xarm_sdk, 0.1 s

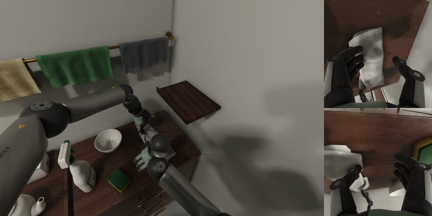R 470 17 53, 24 26 -94, -48 87 12, 79, tips 0 -49 145, 23 47 146, 0 48 146, -23 48 147. L 675 -5 77, 13 -31 -94, 33 -88 34, 69, tips 0 44 145, 23 -43 146, 0 -43 146, -23 -43 147. Base. Head -8 42. Camera 138 -11 706, 73 -10 -67, -14 -99 0
right.set_servo_cartesian([469.7, 17.4, 53.3, 172.8, 19.2, -153.8])
right.set_gripper_position(533)
right.move_thumb(0.0, -49.3, 144.8)
right.move_index(23.0, 47.3, 146.3)
right.move_middle(0.0, 47.5, 146.5)
right.move_ring(-23.0, 47.6, 146.6)
left.set_servo_cartesian([674.6, -5.3, 77.0, 160.4, -0.4, 20.7])
left.set_gripper_position(468)
left.move_thumb(0.0, 44.3, 145.0)
left.move_index(23.0, -42.6, 146.3)
left.move_middle(0.0, -42.8, 146.4)
left.move_ring(-23.0, -42.6, 146.7)
base.move(0.0, 0.0, 0.0)
head.move(-8.0, 41.9)

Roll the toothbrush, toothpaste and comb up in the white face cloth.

right.set_servo_cartesian([469.5, 16.6, 48.9, 172.9, 19.2, -153.8])
right.set_gripper_position(540)
right.move_thumb(0.0, -50.1, 144.8)
right.move_index(23.0, 47.7, 146.3)
left.set_servo_cartesian([675.1, -5.0, 68.9, 160.4, -0.5, 20.7])
left.set_gripper_position(472)
left.move_index(23.0, -43.0, 146.3)
left.move_middle(0.0, -43.2, 146.4)
left.move_ring(-23.0, -43.3, 146.7)
